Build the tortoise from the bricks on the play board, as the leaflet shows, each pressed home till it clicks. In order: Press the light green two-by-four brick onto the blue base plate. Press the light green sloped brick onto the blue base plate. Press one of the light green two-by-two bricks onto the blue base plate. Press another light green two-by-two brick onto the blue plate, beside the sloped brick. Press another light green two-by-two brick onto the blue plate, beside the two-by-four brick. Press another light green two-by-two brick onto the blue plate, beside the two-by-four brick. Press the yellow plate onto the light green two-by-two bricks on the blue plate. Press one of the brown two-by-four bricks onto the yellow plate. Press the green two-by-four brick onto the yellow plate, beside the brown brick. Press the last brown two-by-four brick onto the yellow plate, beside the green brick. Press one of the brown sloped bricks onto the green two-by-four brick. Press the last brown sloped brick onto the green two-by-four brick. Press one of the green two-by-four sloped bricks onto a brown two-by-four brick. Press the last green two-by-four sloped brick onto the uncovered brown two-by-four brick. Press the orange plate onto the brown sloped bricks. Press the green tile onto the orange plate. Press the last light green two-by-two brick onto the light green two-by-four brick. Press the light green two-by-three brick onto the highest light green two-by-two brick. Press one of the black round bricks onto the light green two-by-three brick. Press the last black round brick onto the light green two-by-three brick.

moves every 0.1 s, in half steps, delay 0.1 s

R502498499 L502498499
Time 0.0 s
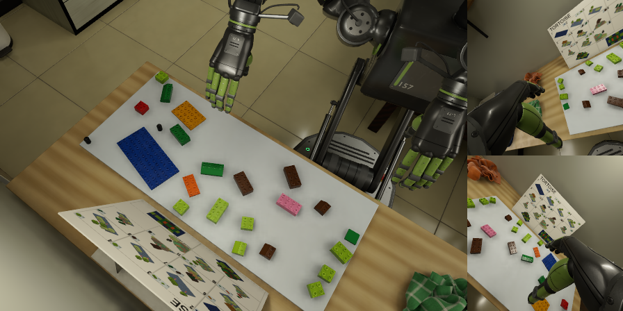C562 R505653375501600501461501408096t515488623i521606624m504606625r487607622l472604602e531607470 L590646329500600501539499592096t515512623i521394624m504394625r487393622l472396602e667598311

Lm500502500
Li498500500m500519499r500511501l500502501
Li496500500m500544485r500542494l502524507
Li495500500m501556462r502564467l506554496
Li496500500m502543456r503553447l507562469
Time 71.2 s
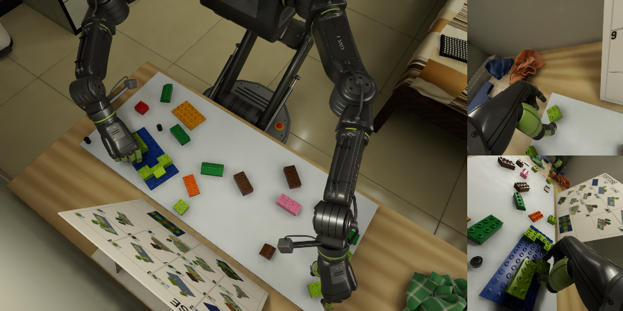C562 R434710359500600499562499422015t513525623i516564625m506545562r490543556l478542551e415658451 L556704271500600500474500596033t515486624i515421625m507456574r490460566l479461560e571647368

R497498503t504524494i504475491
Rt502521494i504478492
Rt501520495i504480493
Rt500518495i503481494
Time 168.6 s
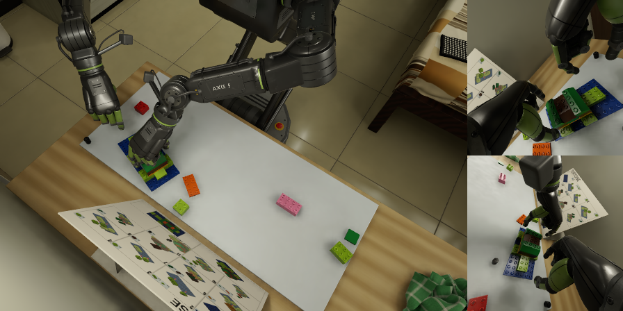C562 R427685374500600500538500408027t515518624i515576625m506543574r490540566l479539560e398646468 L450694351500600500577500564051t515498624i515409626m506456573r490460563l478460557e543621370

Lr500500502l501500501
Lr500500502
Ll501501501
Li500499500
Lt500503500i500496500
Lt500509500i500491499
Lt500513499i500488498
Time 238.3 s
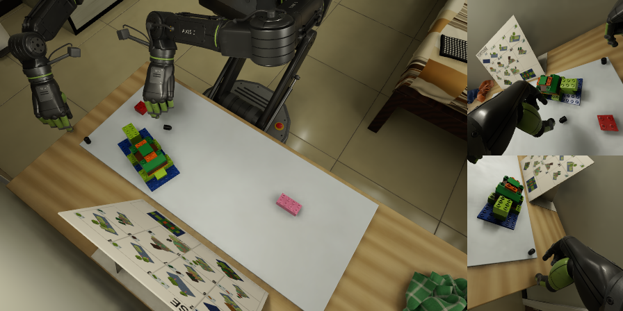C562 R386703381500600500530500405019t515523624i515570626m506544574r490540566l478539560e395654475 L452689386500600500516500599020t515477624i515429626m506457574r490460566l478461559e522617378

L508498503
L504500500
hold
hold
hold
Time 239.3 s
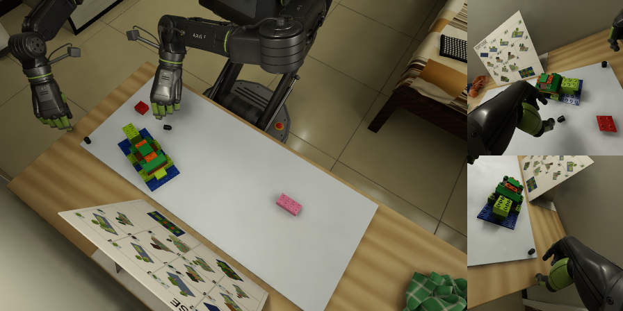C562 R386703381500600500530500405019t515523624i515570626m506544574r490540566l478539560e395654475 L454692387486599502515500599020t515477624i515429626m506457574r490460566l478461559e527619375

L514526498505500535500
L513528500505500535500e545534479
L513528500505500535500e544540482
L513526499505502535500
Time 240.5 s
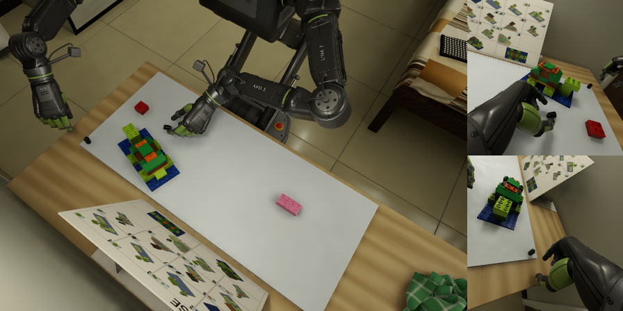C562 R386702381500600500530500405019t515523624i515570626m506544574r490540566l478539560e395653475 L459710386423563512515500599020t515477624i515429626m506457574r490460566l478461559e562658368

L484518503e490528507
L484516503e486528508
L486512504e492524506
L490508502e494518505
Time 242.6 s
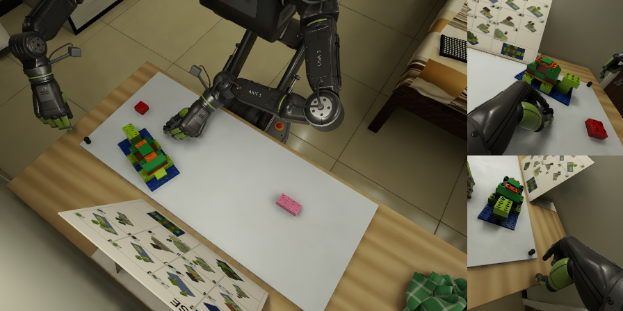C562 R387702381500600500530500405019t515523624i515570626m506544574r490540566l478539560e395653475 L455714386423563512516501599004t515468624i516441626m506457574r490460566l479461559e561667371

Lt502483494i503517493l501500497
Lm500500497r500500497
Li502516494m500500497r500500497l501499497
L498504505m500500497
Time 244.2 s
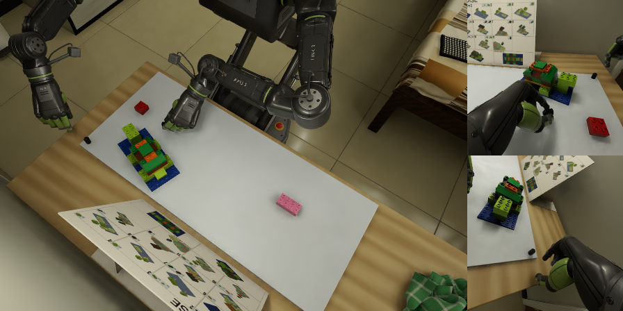C562 R386703381500600500530500405019t515523624i515570626m506544574r490540566l478539560e395653475 L454709387443582509516500599004t516468624i516443626m506455563r490457556l478458551e551659368

L496494502493500461500i501508497e436464505
L495494503494500463500
L495496503494498463500e435466512
L495496503496498462500e438460513
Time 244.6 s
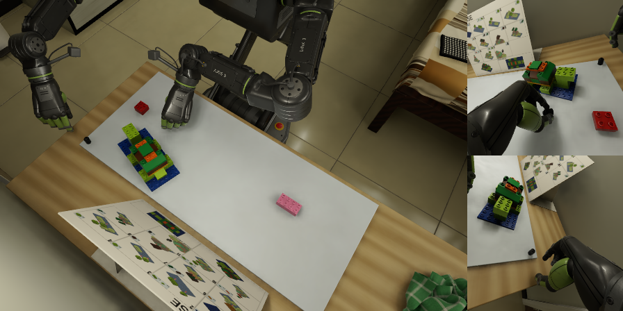C562 R386702381500600500530500405019t515523624i515570626m506544574r490540566l478539560e395653475 L454709387472596504516500599004t516467624i516442626m506455564r490457556l478458551e538652369

L495496503496500462500
L495496503494500463500
L495498503494500463500
L496498502494500463500
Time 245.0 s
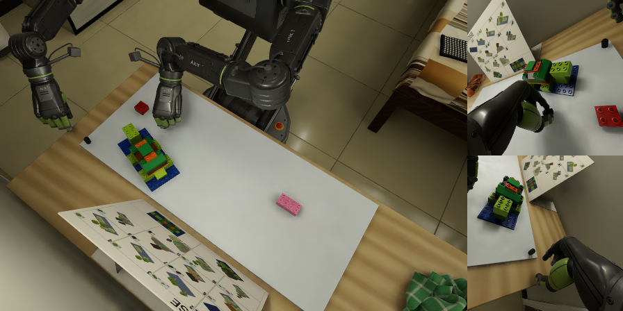C562 R386703381500600500530500405019t515523624i515570626m506544574r490540566l478539560e395653475 L453709387500600500516500599004t516467624i516442626m506455564r490457556l478458551e525646373

L496498502494500463500
L495498503494500463500
L495498503494500463500
L496498502494500463500
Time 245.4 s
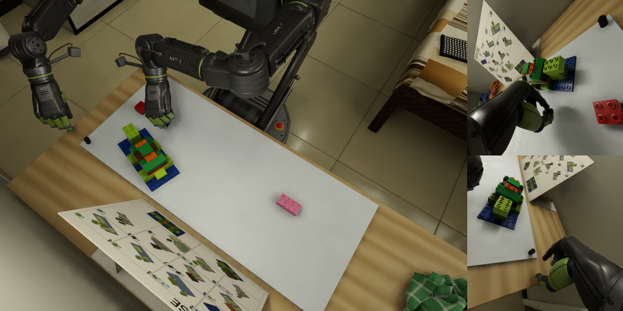C562 R386703381500600500530500405019t515523624i515570626m506544574r490540566l478539560e395653476 L453709387524597496516500599004t516467624i516442626m506455564r490457556l478458551e512644380

L496500502493500466500e454518539
L496500502493500466500e458536539
L496504502494500463500
L499510503496500471500
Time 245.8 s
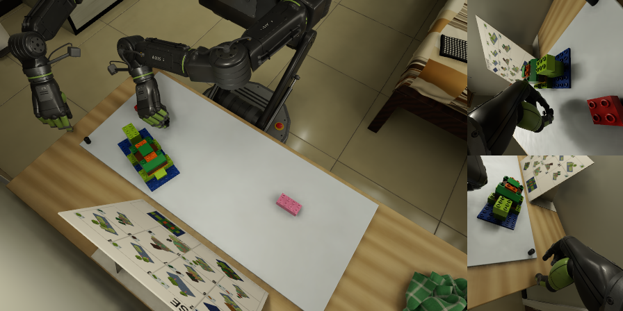C562 R386703381500600500530500405019t515523624i515570626m506544574r490540566l478539560e395653475 L453709387553584491516500599004t516467624i516442626m506455564r490457556l478458551e502647388

L501518502
L502526499499502498500
L504520498
L504510500e499516503
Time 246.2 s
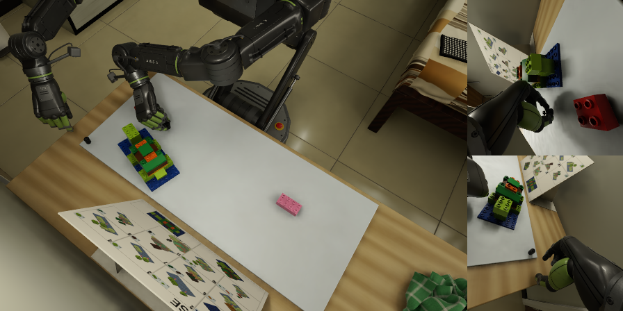C562 R386702381500600500530500405019t515523624i515570626m506544574r490540566l478539560e395653476 L452713387561579490516500599004t516467624i516442626m506455564r490457556l478458551e497651393

L503502501
hold
hold
hold
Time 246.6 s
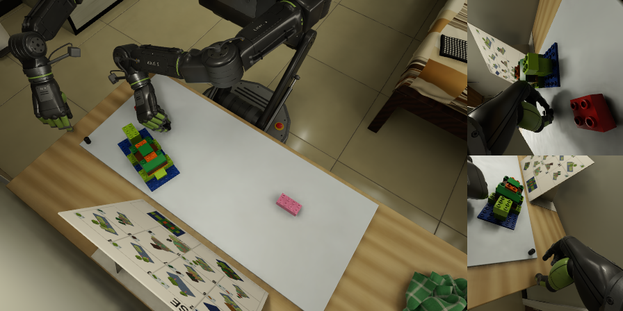C562 R386703381500600500530500405019t515523624i515570626m506544574r490540566l478539560e395653475 L453714387561579490516500599004t516467624i516442626m506455564r490457556l478458551e498652393

Lt500496499i500504499
Lt501500500i500501500
Lt500502500i500498500
Lt500504500i499496500
Lt500510500i499488499m500500502r500501502l500501502
Li500488500m500501505r500502504l500502503
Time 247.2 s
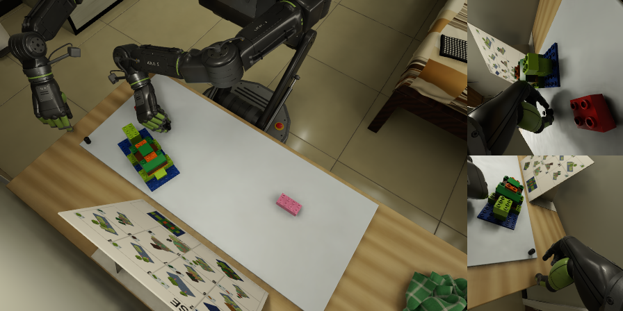C562 R386703381500600500530500405019t515523624i515570626m506544574r490540566l478539560e395653475 L452714387560579490516500599008t515470624i515439626m506455564r490457556l478458551e498652393

Lt500505500i500492500m500501504r500501503l500501502
Lm500502505r500501506l501502503
Lm500500506l501502503
Lm500500506r500501505l501502503
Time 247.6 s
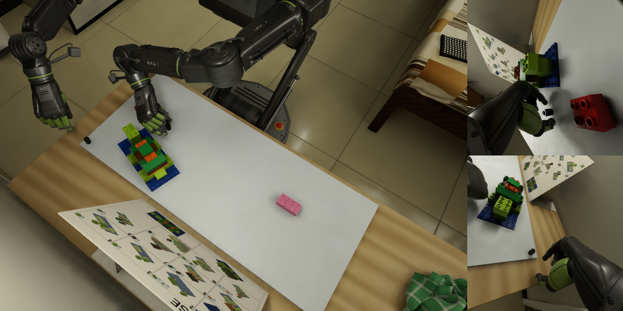C562 R386703381500600500530500405019t515523624i515570626m506544574r490540566l478539560e395653475 L452714387560579490516500599019t516477624i515429626m506457568r490459560l478460554e498652393

Lr500500502l500500502
Lr500500502l501500502
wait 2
L498492501l500499501
L492480502
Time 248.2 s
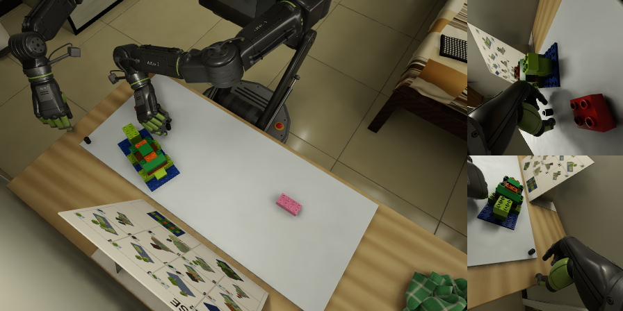C562 R386703381500600500530500405019t515523624i515570626m506544574r490540566l478539560e395653475 L453714387561579490516500599019t516477624i515429626m506457574r490460566l479462559e498652393

L486472504
L486470504
L493468503502500508500e497472499
L504464500503500521500e523468469
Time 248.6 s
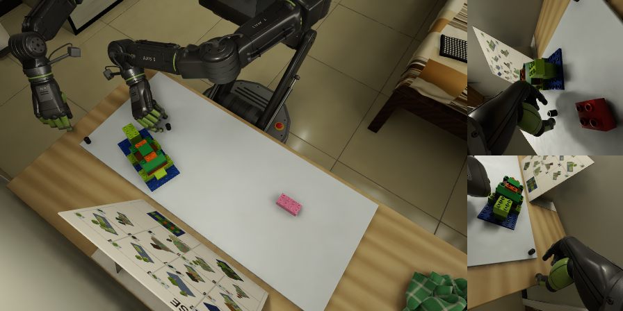C562 R386703381500600500530500405019t515523624i515570626m506544574r490540566l478539560e395653475 L450709387561579490516500599019t516477624i515429626m506457574r490460566l479461559e496650395

L514460496505500531500e542472452
R505500502501500502500 L516462497507500534500e549472449
L514458498506500537500e550462455
L515464500505500535500e547458463
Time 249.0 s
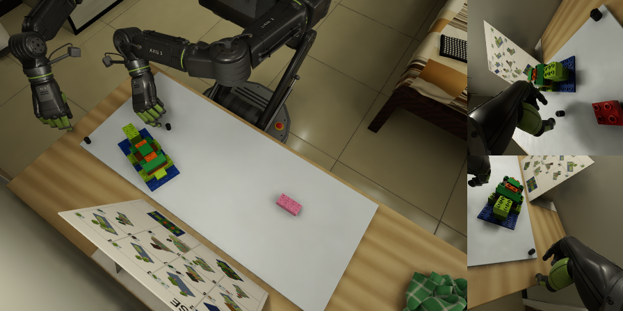C562 R386703381500600500530500405019t515523624i515570626m506544574r490540566l478539560e395653476 L450703387546588492516500599019t516477624i515429626m506457574r490460566l479461559e504643386

L514460498505498535500e550454466
L517464499506498532500e552462470
L514460498505500535500
L517464499505500535500
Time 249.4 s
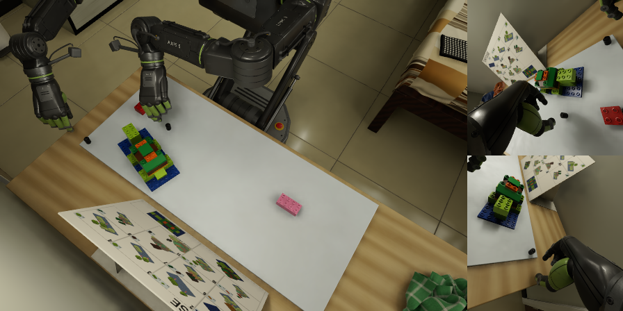C562 R386703381500600500530500405019t515523624i515570626m506544574r490540566l478539560e395653476 L452695387521598496516500599019t516477624i515429626m506457574r490460566l479461559e515633378

L513472499505500526500
L506486499
L503496501501500502500
hold
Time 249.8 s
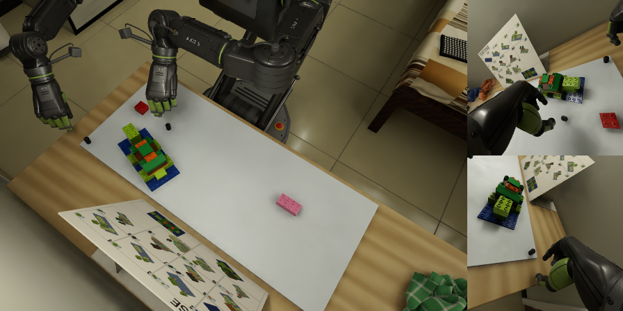C562 R387702381500600500530500405019t515523624i515570626m506544574r490540566l478539560e395653476 L454689387500600500516500599019t516477624i515429626m506457574r490460566l479461559e524632374

hold
hold
L504514500500504500500
L505530502500508500500
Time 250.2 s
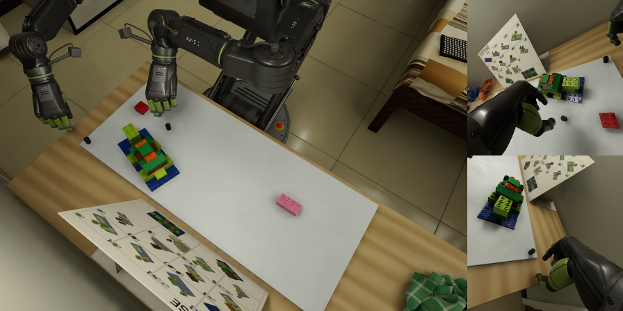C562 R386703381500600500530500405019t515523624i515570626m506544574r490540566l478539560e395653476 L453689387500600500516500599019t516477624i515429626m506457574r490460566l479461559e524632374

L506536504500518500500
L506534504500528500500
L505534502500534500500
L505534502500534500500
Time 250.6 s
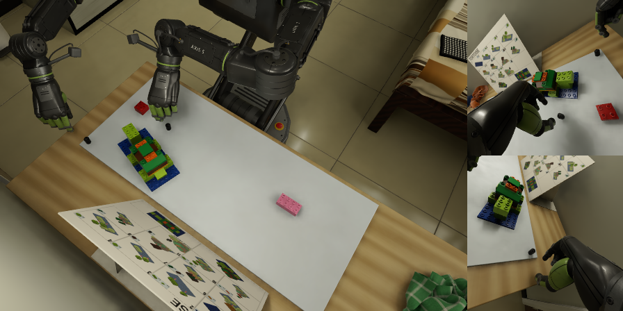C562 R386703381500600500530500405019t515523624i515570626m506544574r490540566l478539560e395653476 L454696387500600500529500596019t516477624i515429626m506457574r490460566l479461559e527636372

L505534502500524500500e520512491
Re502500495 L505530502501514502500e512510497
L503518501499506503500
L503512503500502500500
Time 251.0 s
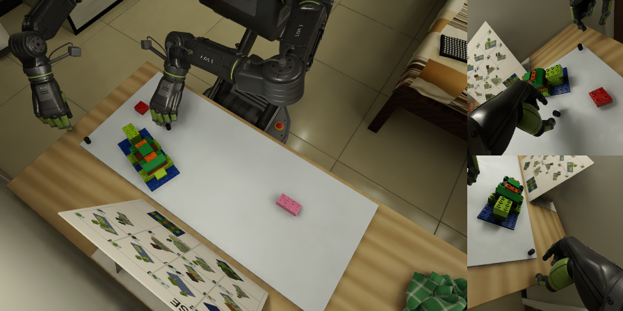C562 R386702381500600500530500405019t515523624i515570626m506544574r490540566l478539560e395652476 L455704388500600500546500589019t516477624i515429626m506457574r490460566l479461559e531639370

hold
hold
hold
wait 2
L503516501
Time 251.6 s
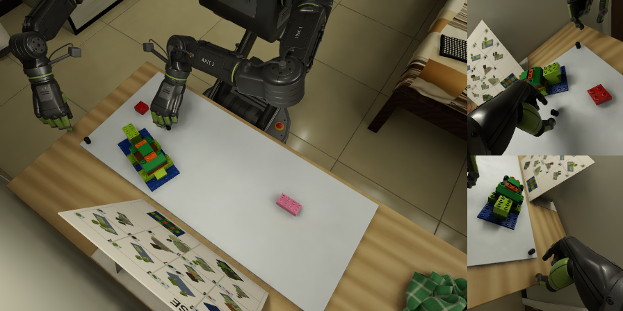C562 R386703381500600500530500405019t515523624i515570626m506544574r490540566l478539560e395653476 L455705388500600500547500588019t516477624i515429626m506457574r490460566l479461559e531640370

L503534501
L502532499498498501500
L502520499
L503510501500500500500
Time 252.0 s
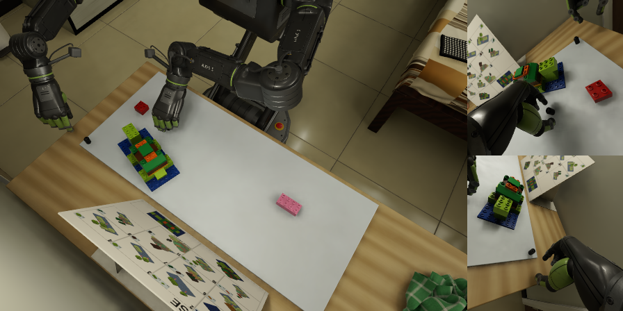C562 R386703381500600500530500405019t515523624i515570626m506544574r490540566l478539560e395653476 L455711388500600500546500589019t516477624i515429626m506457574r490460566l479461559e531643371

hold
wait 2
Lt500495500i500506500
hold
Li500506500
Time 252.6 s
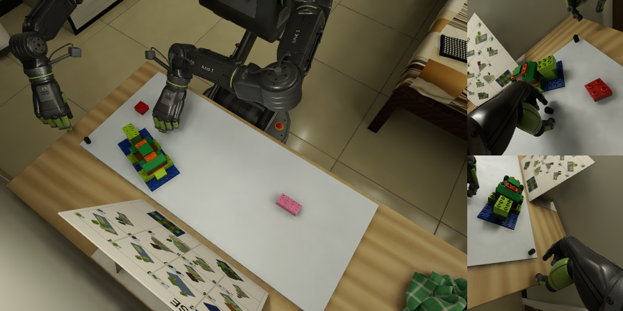C562 R386703381500600500530500405019t515523624i515570626m506544574r490540566l478539560e395653476 L455712388500600500547500588018t516476624i515430626m506457574r490460566l479461559e530644371

Lt499496500i500506500
Lt499496500i500506500
Lt499496500i500507500
Lt500496500i501507500
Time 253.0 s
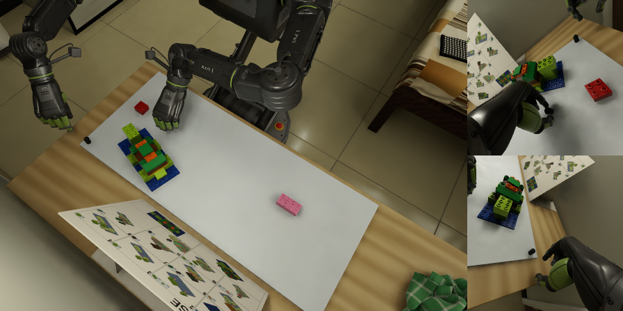C562 R386703381500600500530500405019t515523624i515570626m506544574r490540566l478539560e395653476 L455712388500600500547500588008t515470624i515438626m506457574r490460566l479461559e530644371

Lt500499500i500504500
Lt501494498i501507497m500500499
Lt501489497i502512495m500500497r500500497l500500497
Lt502485495i503515494l501500497
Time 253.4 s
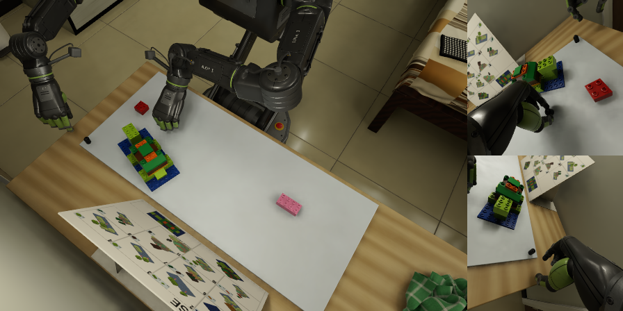C562 R386703381500600500530500405019t515523624i515570626m506544574r490540566l478539560e395653476 L455712388500600500547500589005t515469625i516442626m506457574r490460566l479461559e530644371

Lm500500497r500500497
Lt501485495m500500497r500500497l501499498
Lm500500497l501499498
Lt502486496m500500497r500500497l500500498
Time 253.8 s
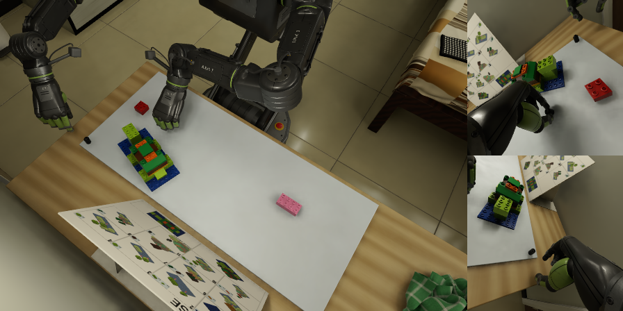C562 R386703381500600500530500405019t515523624i515570626m506544574r490540566l478539560e395653476 L455712388500600500547500589003t515467624i517442626m507457570r490460562l479461556e530644371

Li502515494m500500497r500500497l500500498
L500500500
Lm500500497r500499497l500499498
L503500501
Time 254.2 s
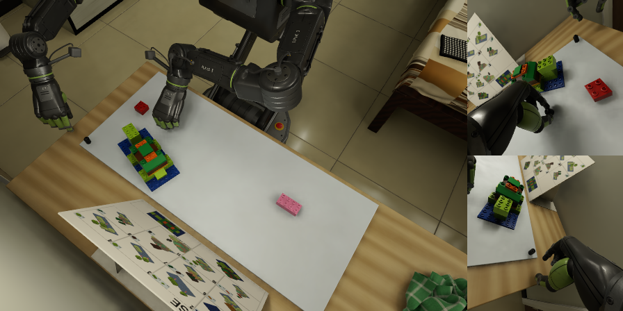C562 R386703381500600500530500405019t515523624i515570626m506544574r490540566l478539560e395653476 L455712388500600500547500589003t515467624i517442626m507456567r490460559l479460554e530644371

L503500501
Lm500499498r500499499l500499499
L503500501
hold
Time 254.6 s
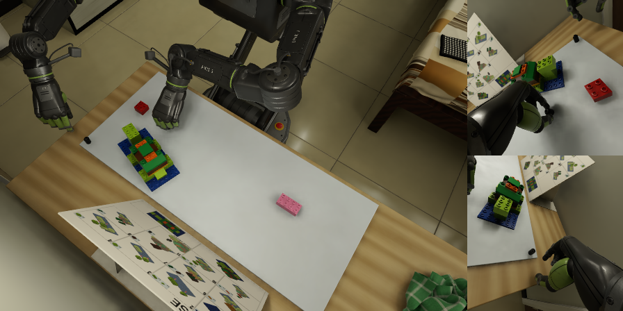C562 R386703381500600500530500405019t515523624i515570626m506544574r490540566l478539560e395653476 L455713388500600500547500589004t515467624i517442626m507456564r490459557l478459552e530645371

Lt503486496m500499499r500499499l500499499
hold
R509498496 L502492499
R523498487 L500476500500502500500
R533498481 L490456493500510500500
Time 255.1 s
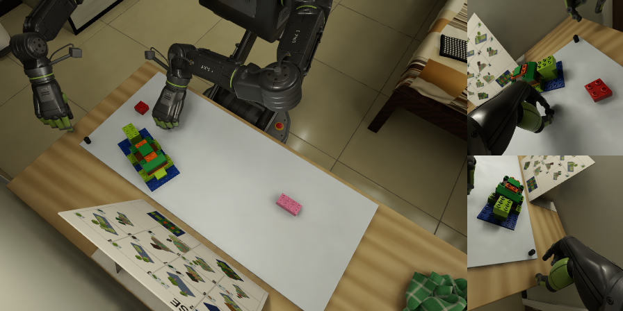C562 R387703380500600500530500405019t515523624i515570626m506544574r490540566l478539560e395653475 L455712388500600500547500588004t515467624i517442626m507455563r490458556l478458551e530644371

R536498477500502500500 L475440485500520500500e508458498
R534502478e510500482 L461436478501528502500e505458497
R532506483498502501500 L452442472500534500500
R524502485498502501500 L442452465500534500500
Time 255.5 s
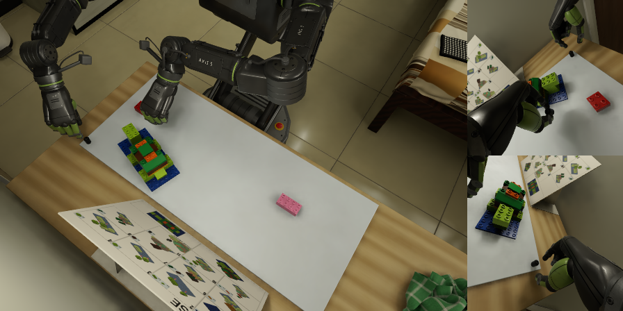C562 R394703376500600500529500404019t515523624i515570626m506544574r490540566l478539560e397654472 L448700384500600500561500579004t515467624i517442626m507455563r490458556l478458551e532637370

L438472465500532500500
L444478469501524502500
L461488476501516502500
L477498489
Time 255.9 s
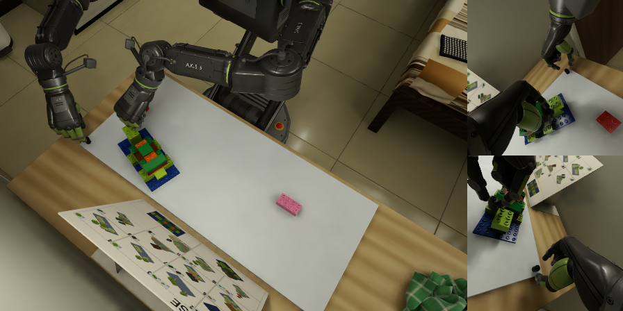C562 R396705374500600500528500404019t515523624i515570626m506544574r490540566l478539560e398654471 L435694377500600500576499565004t515467624i517442626m507455563r490458556l478458551e529635372

L491502495498504501500
R503498501 L499500498
hold
hold
hold
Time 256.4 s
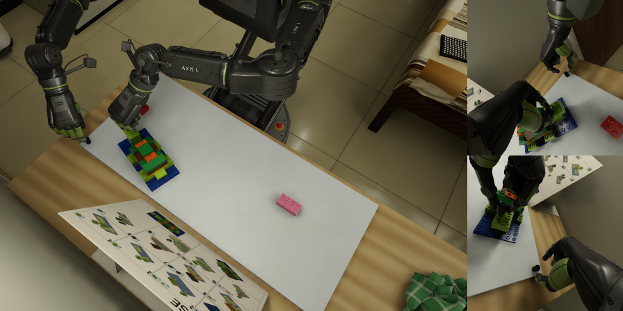C562 R396705374500600500528500404019t515523624i515570626m506544574r490540566l478539560e398654471 L433694375500600500578500563004t515467624i517442626m507455563r490458556l478458551e527636372

hold
Lt504486496
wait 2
L501502502
L501504502501498502500e496496502
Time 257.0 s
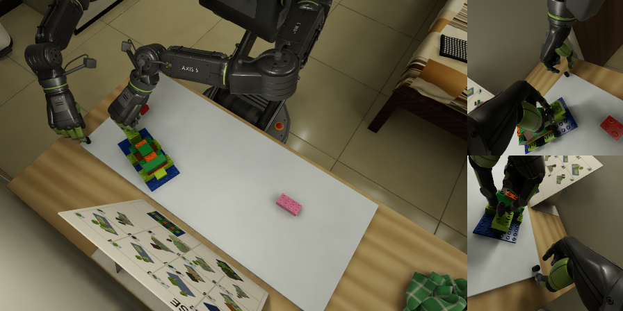C562 R396705374500600500528500404019t515523624i515570626m506544574r490540566l478539560e398654471 L433694375500600500578500563005t517468624i517442625m507455563r490458556l478458551e527636372

L501506502e496496502
L501504502500500500500e498502501
L503504501
Lt500486496i501514495
